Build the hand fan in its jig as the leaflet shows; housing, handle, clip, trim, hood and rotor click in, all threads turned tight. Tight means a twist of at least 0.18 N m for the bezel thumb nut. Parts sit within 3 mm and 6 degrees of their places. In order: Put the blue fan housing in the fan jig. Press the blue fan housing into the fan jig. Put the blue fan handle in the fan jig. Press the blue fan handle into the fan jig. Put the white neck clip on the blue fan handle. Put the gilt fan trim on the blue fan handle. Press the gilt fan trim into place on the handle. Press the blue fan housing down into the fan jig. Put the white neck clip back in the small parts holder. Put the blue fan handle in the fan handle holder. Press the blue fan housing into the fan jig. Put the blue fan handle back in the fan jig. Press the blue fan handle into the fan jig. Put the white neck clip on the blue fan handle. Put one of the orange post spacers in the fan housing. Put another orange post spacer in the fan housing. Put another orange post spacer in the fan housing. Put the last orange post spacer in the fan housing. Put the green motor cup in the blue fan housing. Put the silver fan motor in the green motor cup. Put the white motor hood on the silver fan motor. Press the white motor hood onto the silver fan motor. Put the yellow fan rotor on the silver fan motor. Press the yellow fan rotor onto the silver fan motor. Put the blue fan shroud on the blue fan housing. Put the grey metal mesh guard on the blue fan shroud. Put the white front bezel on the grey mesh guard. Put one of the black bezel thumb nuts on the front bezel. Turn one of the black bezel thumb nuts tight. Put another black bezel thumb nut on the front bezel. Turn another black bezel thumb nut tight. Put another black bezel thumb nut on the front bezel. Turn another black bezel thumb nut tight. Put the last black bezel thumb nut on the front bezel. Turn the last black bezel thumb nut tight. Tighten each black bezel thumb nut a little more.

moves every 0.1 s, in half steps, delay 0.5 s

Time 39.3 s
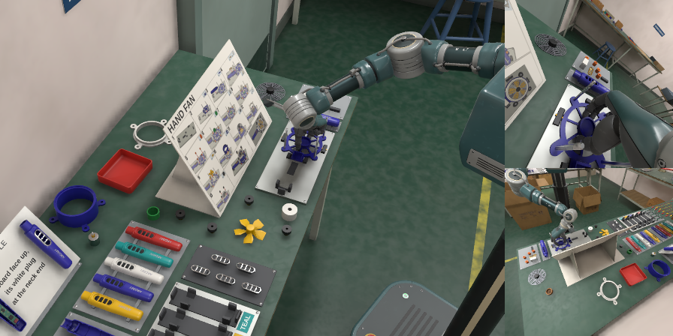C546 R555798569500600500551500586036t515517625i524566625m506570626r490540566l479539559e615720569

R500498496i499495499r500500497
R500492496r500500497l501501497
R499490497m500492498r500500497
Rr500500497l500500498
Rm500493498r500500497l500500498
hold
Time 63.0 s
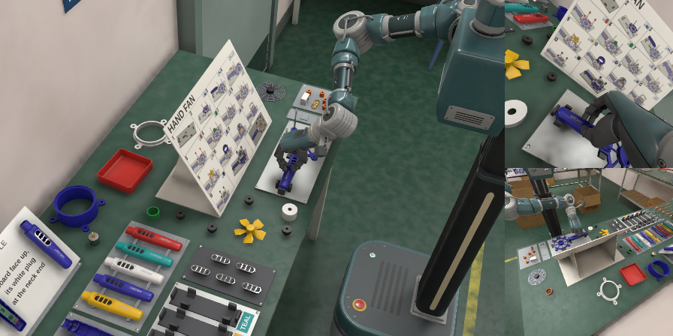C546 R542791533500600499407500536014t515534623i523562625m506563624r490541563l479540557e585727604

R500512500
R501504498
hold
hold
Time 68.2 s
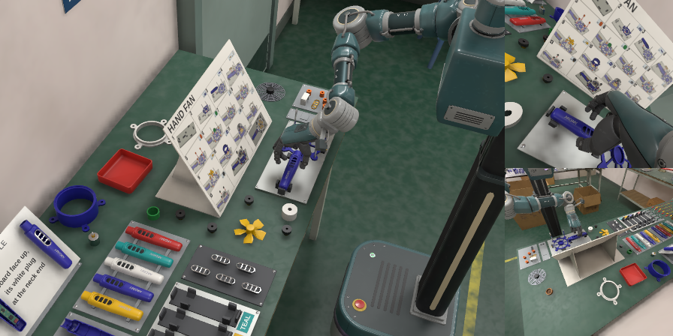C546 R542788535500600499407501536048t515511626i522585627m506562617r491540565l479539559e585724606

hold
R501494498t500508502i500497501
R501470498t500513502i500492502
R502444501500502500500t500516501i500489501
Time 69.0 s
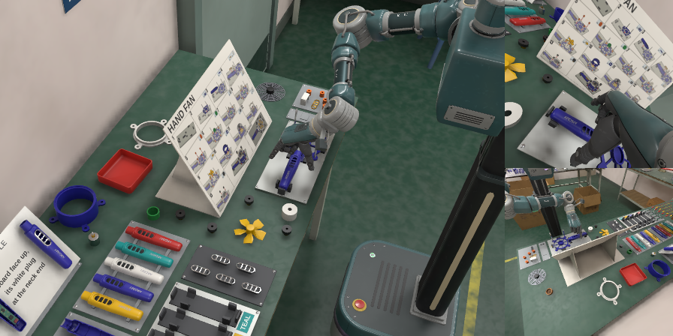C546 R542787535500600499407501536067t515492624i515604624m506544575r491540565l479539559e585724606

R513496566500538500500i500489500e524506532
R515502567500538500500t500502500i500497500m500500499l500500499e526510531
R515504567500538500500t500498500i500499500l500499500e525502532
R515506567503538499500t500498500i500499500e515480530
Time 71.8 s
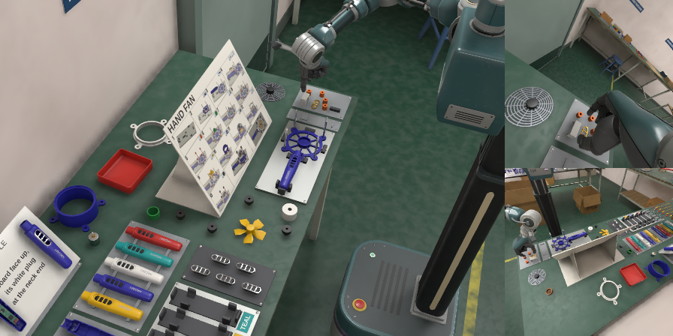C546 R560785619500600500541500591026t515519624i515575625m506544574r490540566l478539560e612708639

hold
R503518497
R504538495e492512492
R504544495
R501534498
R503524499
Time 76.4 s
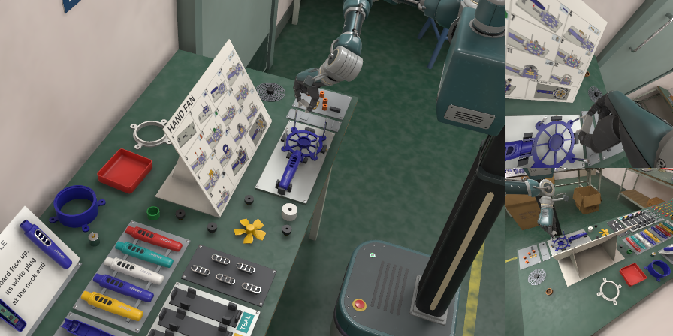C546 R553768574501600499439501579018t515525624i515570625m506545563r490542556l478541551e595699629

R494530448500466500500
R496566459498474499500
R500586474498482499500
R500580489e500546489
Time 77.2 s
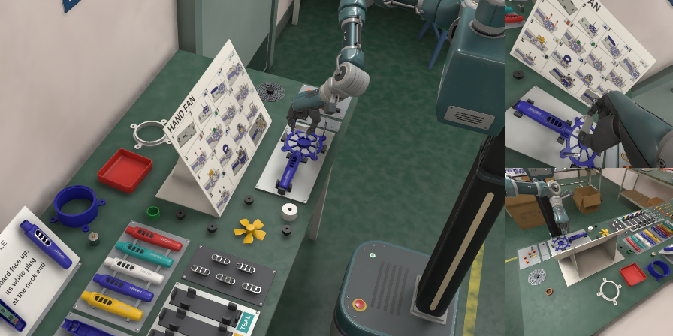C546 R549775552501600499408501539018t515525624i515570625m506545563r490542556l478541551e587699621

hold
R501500498
hold
hold
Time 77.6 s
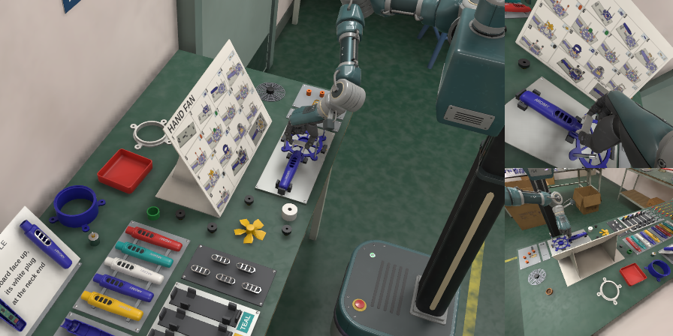C546 R549786552501600499407501537018t515525624i515570625m506545563r490542556l478541551e587706618

hold
R501506498502500501500
R502514496504500502500
R502518496
R502518496
R502518496
R502518496
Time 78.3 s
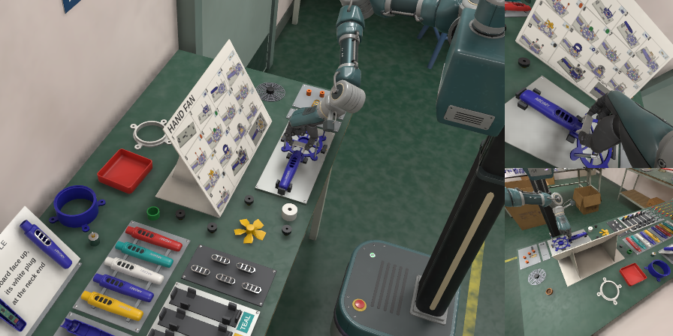C546 R549787552501600499407501537018t515525624i515570625m506545563r490542556l478541551e587707618

R501516498
R501514498
hold
R501502498
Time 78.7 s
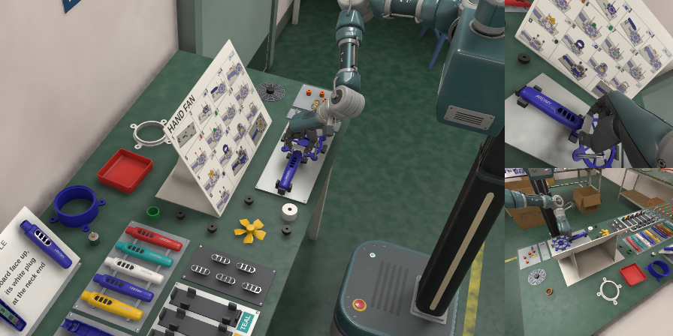C546 R549790552501600501407500537018t515525624i515570625m506545563r490542556l478541551e587710617

hold
hold
hold
Rt502529490i504472490m500500501r500500501
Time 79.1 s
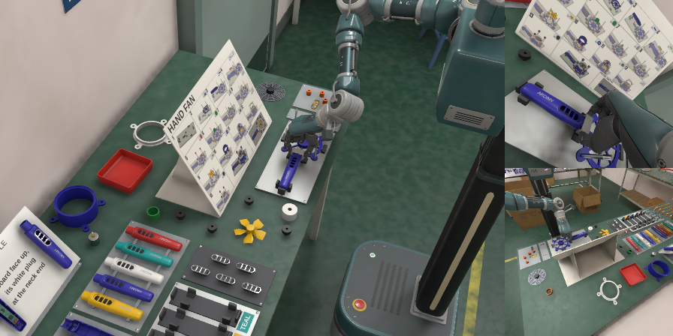C546 R549794551501600501407500537018t515525624i515570625m506545563r490542556l478541551e587712617

R501500498t505544479i507457479l500500501
R501506498t506548475i509454475r500501500
R503514499497500501500t506548474i509453473m500500499l501500500e502502501
R503518499t507547475i509452473
R500524500497500501500l500500499
R497528501t507544477r500500499
R497528503498500499500t508545475i510451475
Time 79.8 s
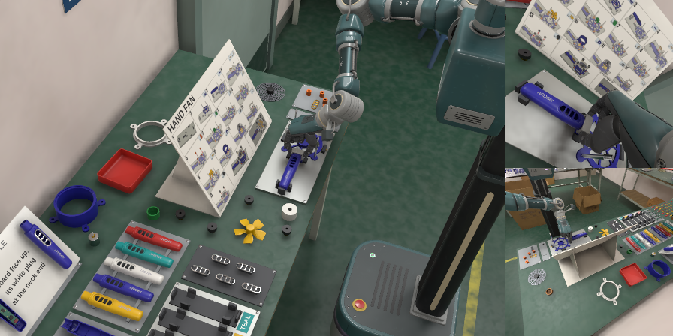C546 R549794552500600501407500537017t514526624i515570625m506545564r490542557l478542551e587712616

R497530503
hold
R497528503
hold
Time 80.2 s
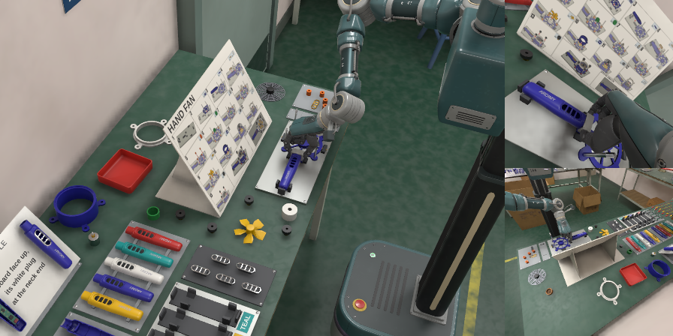C546 R550795551499600499407500537015t514529623i514572624m506545563r490543556l478542551e587713617

hold
R497516503
R497506503
R497502503
R497498503
hold
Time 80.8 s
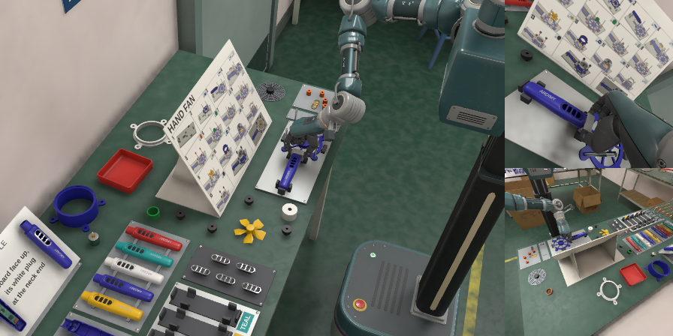C546 R550795551499600498407500537015t513529623i514573624m506545563r490543556l478542551e588713617

R496498500
hold
hold
Rt506540481i508456481
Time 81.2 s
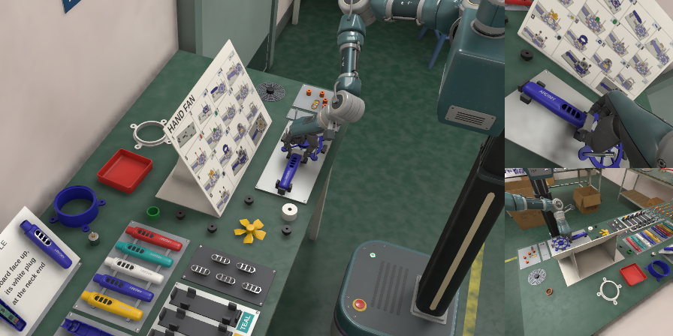C546 R550795551500600498407501537015t514529623i514572624m506545563r490543556l478542551e588713617

Rt505533487i507462487m500501499r500501499l500501499
R496494500t504526491i505469491
R497490501t502519495i503478495
Rt502516496i503485497l501500500
R501492498t501515497i501488498
Rt501513497i501490498
Rt501512497i501490498m500499501r500500501
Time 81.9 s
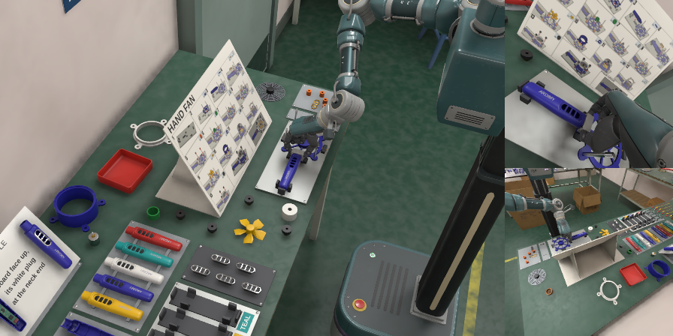C546 R550794551500600498407501537016t514528623i514572624m506545562r490543556l478542551e588713618

Rt500511497i501491498l500499501
Rt500510497
Rt501510498i501492499
Rt501509498
Rt500507499i500494499
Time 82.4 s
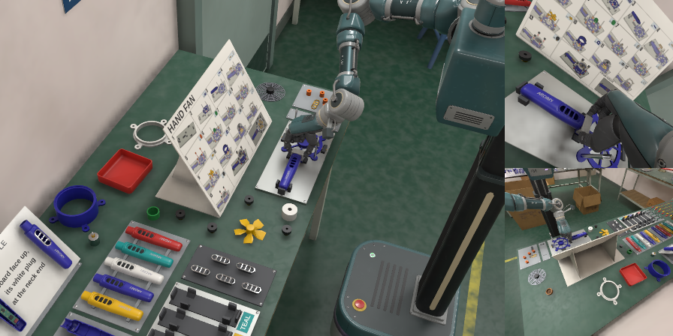C546 R549794552500600498407500537019t515524625i515571626m506545562r490544555l478542550e588712618

Rt500502499i500498499
Rt500499500i500500499
Rt500499500i500501500
Rt500499500i500502500
Rt500498500i500503500
Rt500495500i500505500m500500502r500499501l500499501
Ri500503500m500499506r500500503
Rr500499504l501498505
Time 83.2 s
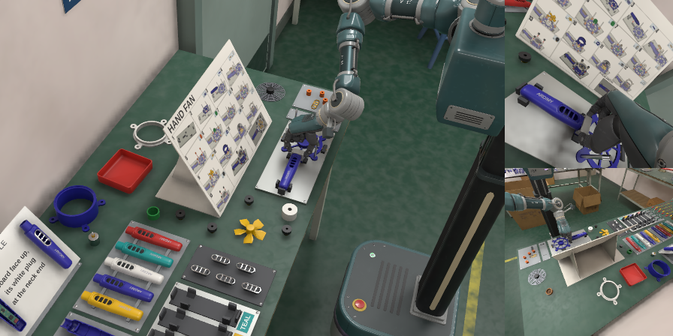C546 R549793552499600498407500537021t514523624i515571625m506545563r490544556l478542551e588712618

Rm500500506r500498507l501499504
Rt501500500m500500506
Rr500499502l501500502
Rr500500502
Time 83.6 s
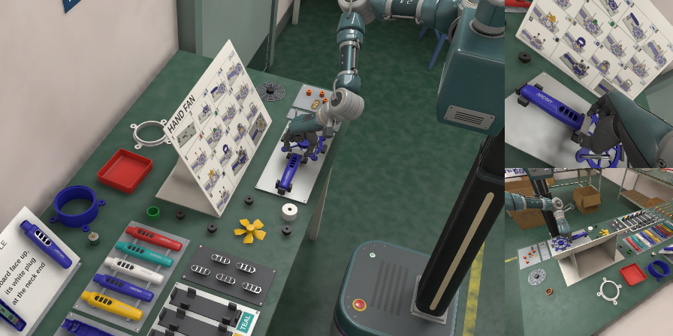C546 R549793552499600498407500537025t514520625i515575625m506545563r490543556l478541551e588712618

Rm500500501l500500502
Rm500500501l500500502
R501494498r500499501
R501472498r500499501l500500502e498480506
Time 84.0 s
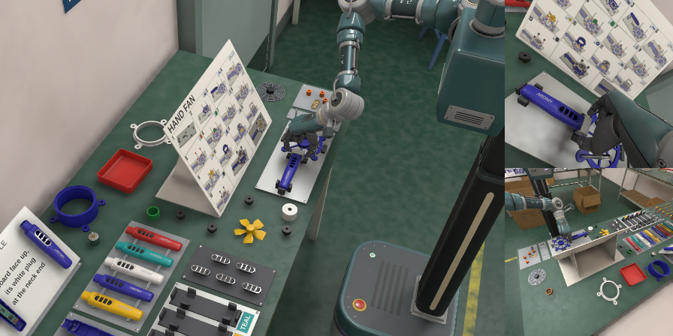C546 R549793552500600498407500537028t514517625i515576625m506544571r490541563l478540555e588712618

R503442499e496462509
R502416501500502500500e497444516
R506404507500506500500e502440520
R513414527500516500500l501500500
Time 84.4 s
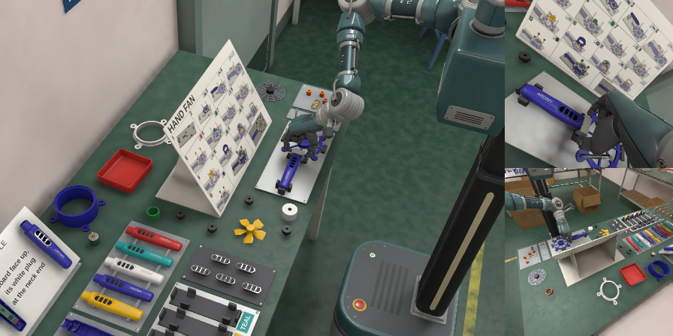C546 R549793552500600498407500537028t515517625i515576625m506544574r490541565l478539558e588712618

R521440548501526498500
R526474563501534498500
R529502566503538499500e532504533
R530518567503538499500e533508531
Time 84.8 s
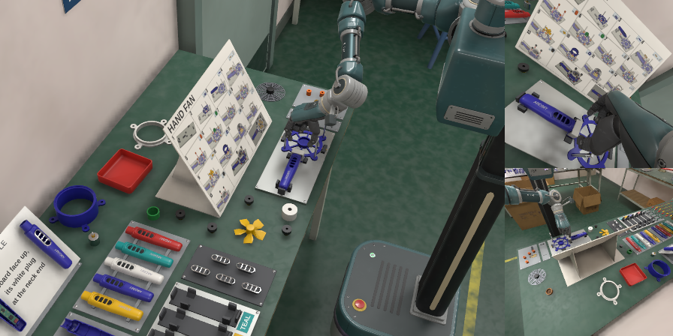C546 R549780552499600498407500538028t515517625i515576625m506544574r490540566l478539560e588705620

R529518566501538498500
R528518568500538500500
R528518568502538501500
R529518566503538499500e539510527
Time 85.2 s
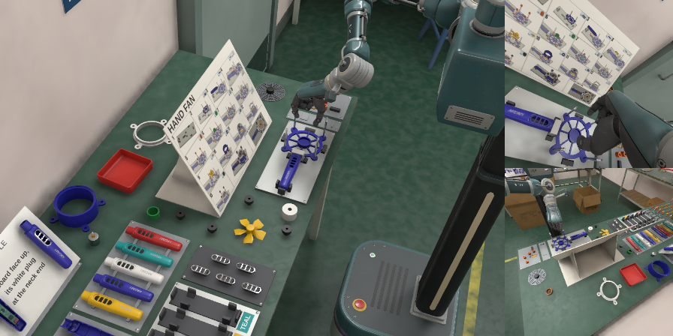C546 R554770563499600498416501555028t515517625i515576625m506544574r490540566l479539560e592698626

R529518566501538498500e540504528
R528518568501538498500e543504527
R530518569503538499500e546510526
R529518566502538501500e546504526
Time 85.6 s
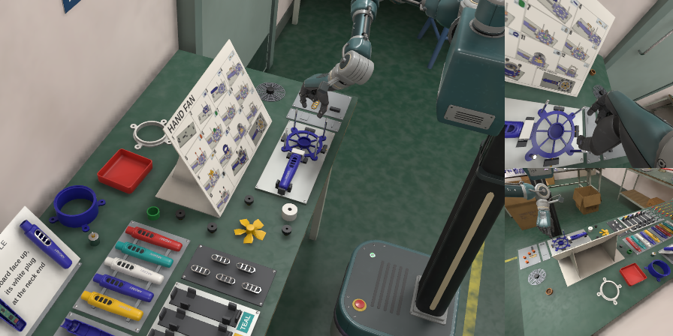C546 R560774577499600498434501576028t515517625i515576625m506544574r490540566l479539560e600701633

R529522566500538500500
R527532565501536498500
R526544561503534499500
R520552541502524501500
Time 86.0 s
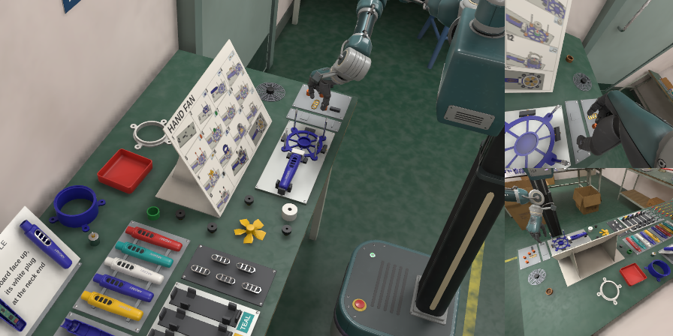C546 R565778592500600499458501591028t515517625i515576625m506544574r490540566l479539560e609703638

R510552522500514500500
R504540506e498516495
R501526498e493508495
hold
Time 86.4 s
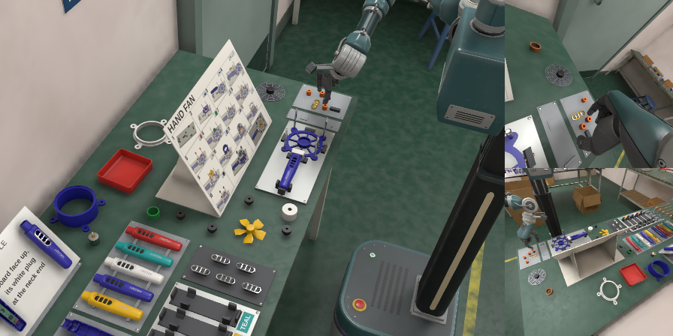C546 R571784606500600499483501599028t515517625i515576625m506544574r490540566l479539560e618704643

R501502498
hold
hold
hold
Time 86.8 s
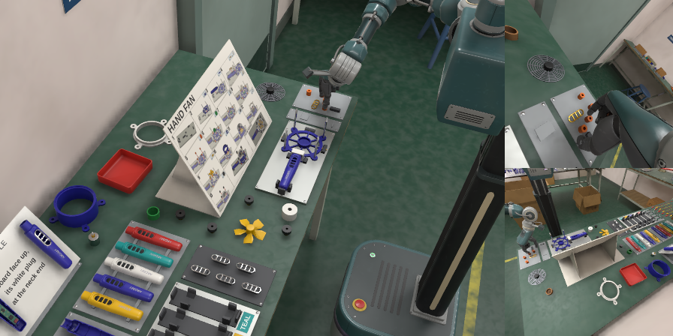C546 R574793611500600500492501600028t515517625i515576625m506544574r490540566l479539560e621709643

Rt500503500i500497500
Rt500509500i500491500
Rt500512500i500488500
Rt500509500
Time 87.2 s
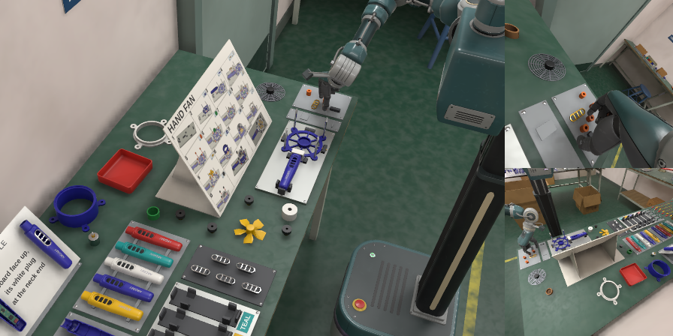C546 R573794610500600499492501600028t515517625i515576625m506544574r490540566l479539560e620709643

Rt500505499i501495499m500500499r500500499l500500499
Rt500501500i500497500m499500500r499500500l500499500
Ri500498500m499500500r499500500
Rt500504499i500495499m500500499r500500499l500500499
Rt500501500i500499500m501500500r501500500l500501500
Rt500504499i500496499
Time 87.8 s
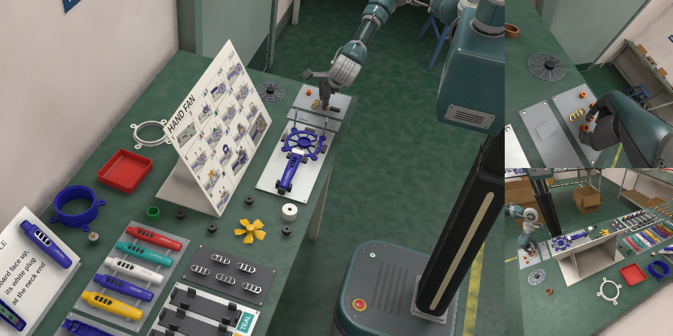C546 R573794610500600500492501600012t515528625i515565626m506544574r490540566l479539560e620709643

Rt500500501i500501501m500500501r500500501l500500501
Rt500502500i500498500
Rt500500501i500502500
Ri500501500
Rt500499500
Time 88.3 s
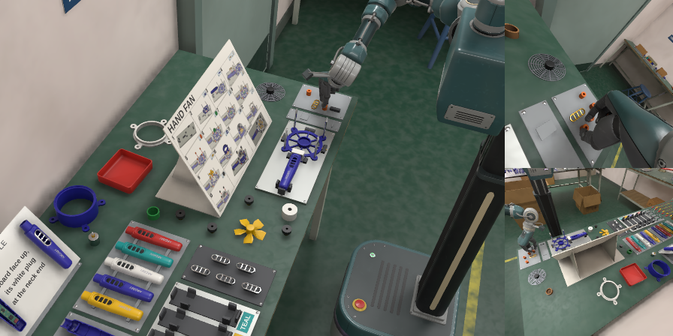C546 R573794610500600500492501600006t515531624i516561625m506543573r490540565l479539559e620709643

R501502498
R501516498
R502528496
R499528497
R495518502
R489508506
R482500506
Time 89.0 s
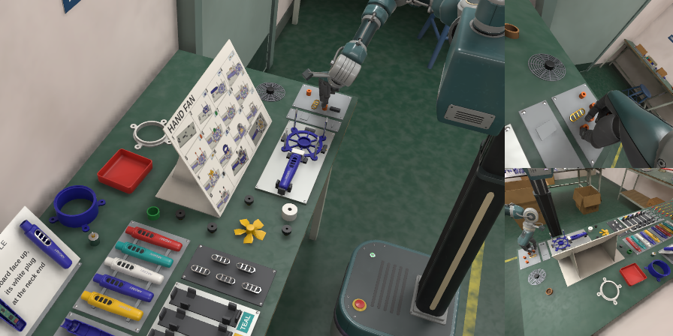C546 R573794610500600500492501600006t515532625i516561625m506544574r490540566l478539560e620709643

R478500506
R478500506t500501500i499501500
R482498507i499502500
R484496506e492492499
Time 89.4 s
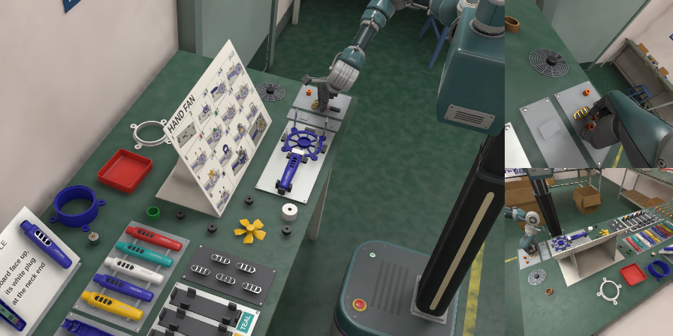C546 R573799611500600500492500600006t515531624i516561625m506544574r490540566l478539560e619712642

R495484502502500501500
R504468495i500500501
R509452495i500499500
R509446495i500499500
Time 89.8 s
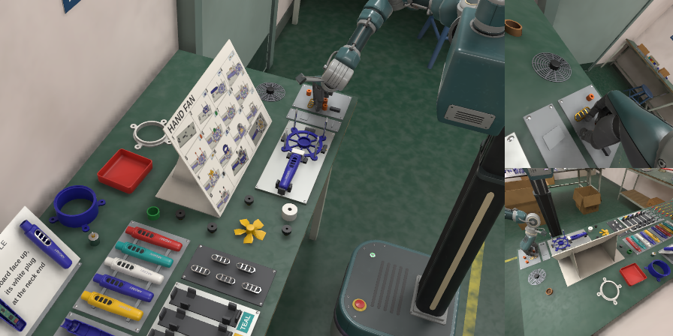C546 R569800612500600499492501600006t515531624i516561625m506544574r490540566l478539560e618712641

R505456498
R503470497
hold
R500494496
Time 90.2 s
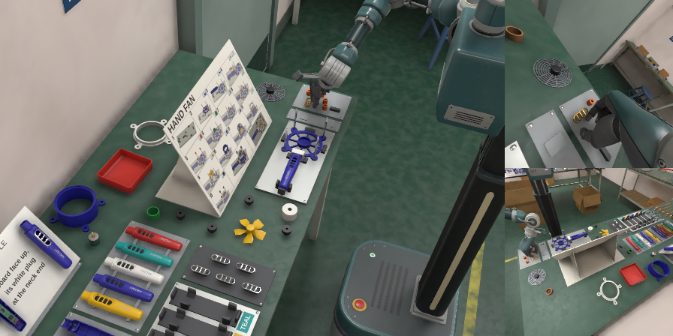C546 R567797613500600500492500600006t515532624i515562626m506544574r490540566l478539560e618710642

hold
hold
hold
Rt500498500i500503500
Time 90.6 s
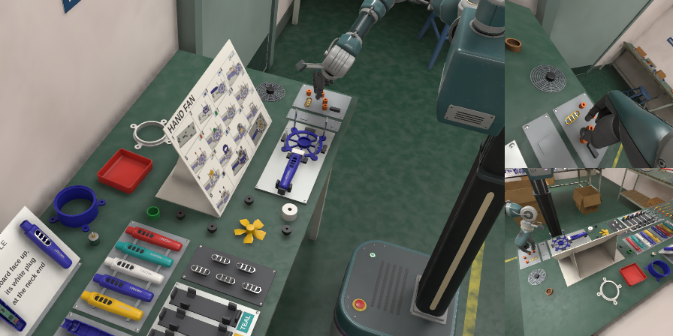C546 R568788613500600500492500600006t515532624i515561626m506544574r490540566l478539560e620706643

Rt500489502i499513502
Rt500478502i499525502
Rt500465500i499531500
Rt500467497i500524498
Ri501517497
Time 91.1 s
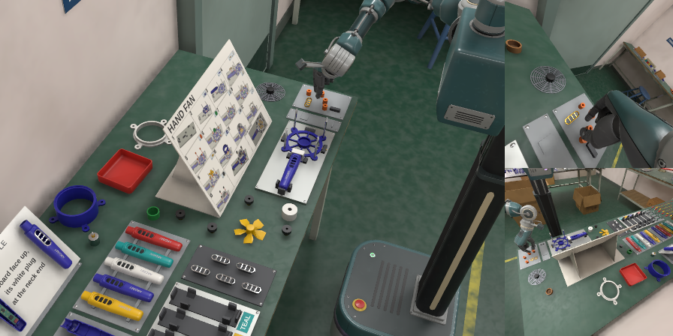C546 R568787613500600500492500600006t515532624i515561626m506544574r490540566l478539560e620706643

Rt500489497i501512497
Rt500496499
Ri500503499
hold
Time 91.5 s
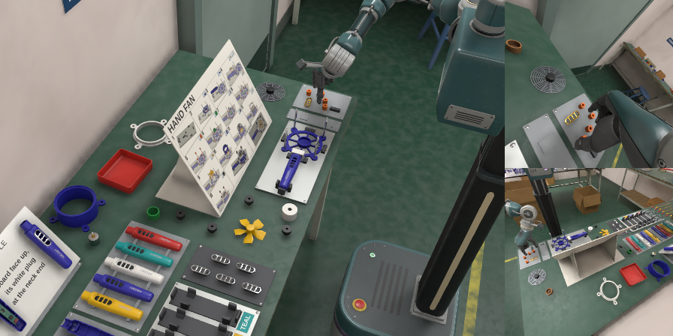C546 R568787613500600500492500600049t515504627i514591627m506544574r490540566l478539560e620706643

R500500500500494500500t500510502i500495502
R499502502500486500500t500511502i500489502e507488505
R499502502500476500500t500511500i500489501
R497504503500468500500t500509498i500488497
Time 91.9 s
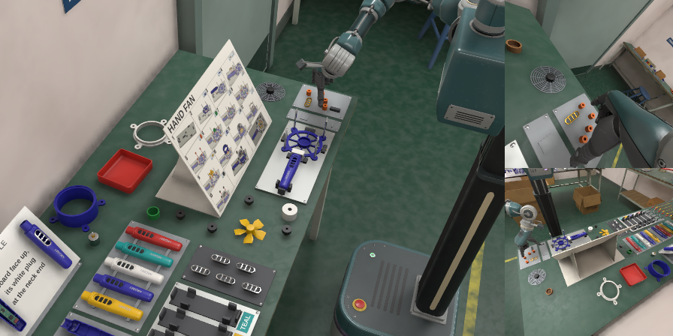C546 R568787613500600500492500600072t515488623i515606624m506544574r490540566l478539560e620706643

R496504505500462500500t500509493i500490491
R496504505500462500500t500511486i500488484
R496504505500462500500t501511485i501489486
R494506504500462500500t501510488i501490491
R496506505500462500500t501512494i501490497e529484512
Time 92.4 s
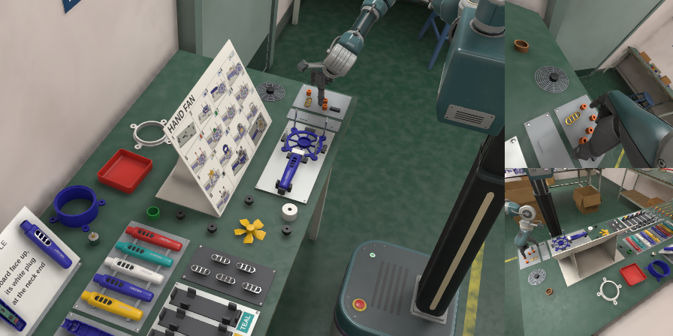C546 R568788613500600500483500598056t515499625i515595626m506544574r490540566l478539560e621704644

R496504505499462502500t501511498i501490499
R496504505501462503500t501510500i500495500
R496506505502462501500t501506500i501495500
R494506504500462500500t499495499i500499499m500500499r500500499l501500499
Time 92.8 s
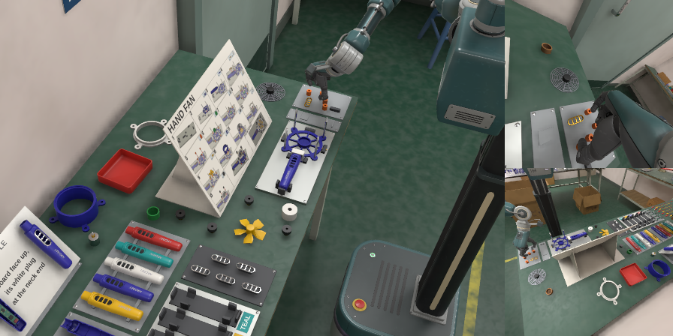C546 R567789615501600500457500590033t516513612i516579611m506544574r490540566l478539560e626703647

R494504504500462500500t500495500i500498500m500500501r500501500l501500500e526486506
R496504505500462500500t501500500i500499500m500500501
R496504505500462500500t501503500e534500506
R497504503500466500500t500505500i500499500
